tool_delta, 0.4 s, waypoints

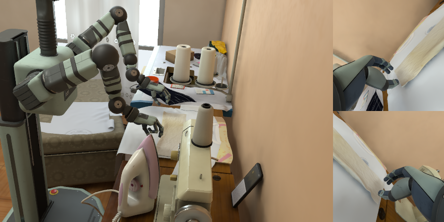R -2 729 1205, 37 93 -4, 92 -37 -10, 26, tips 12 20 105, 19 59 106, 5 59 105, -8 34 55. L 27 728 1516, 38 92 -5, -92 38 11, 26, tips 13 -20 105, 20 -59 105, 5 -58 105, -9 -34 55. Camera 811, 3 45 89, 100 -6 0

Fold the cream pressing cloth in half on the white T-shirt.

R481512435501500500501t500500500i501500500m500500500r500500500 L482488435499500500500i500501500m500500500r500500500
